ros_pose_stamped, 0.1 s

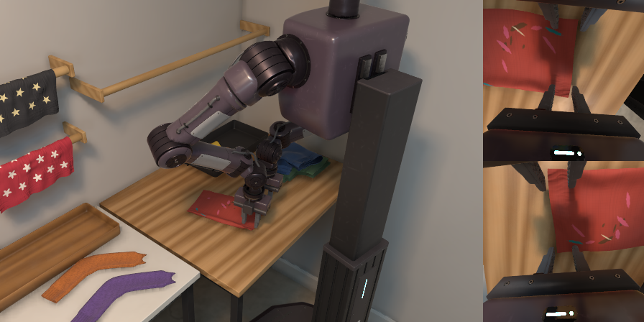R 281 5 832, 3 6 -100, 88 47 5, 34. L 225 108 832, 10 -5 -99, -88 -47 -7, 33. Base. Camera -626 895 1822, 63 -55 -54, -64 -77 3
right_pose: {position: {x: 0.2809, y: 0.0046, z: 0.8316}, orientation: {x: -0.514, y: -0.857, z: -0.032, w: 0.001}}
right_gripper: {position: 0.0342}
left_pose: {position: {x: 0.2252, y: 0.1078, z: 0.8322}, orientation: {x: -0.854, y: 0.517, z: -0.058, w: 0.006}}
left_gripper: {position: 0.0331}
base: {forward: 0.0000, left: 0.0000, turn_left: 0.000}

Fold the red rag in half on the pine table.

right_pose: {position: {x: 0.2813, y: 0.0049, z: 0.8294}, orientation: {x: -0.514, y: -0.857, z: -0.032, w: 0.001}}
left_pose: {position: {x: 0.2250, y: 0.1084, z: 0.8295}, orientation: {x: -0.854, y: 0.517, z: -0.058, w: 0.006}}
base: {forward: 0.0000, left: -0.0001, turn_left: 0.000}
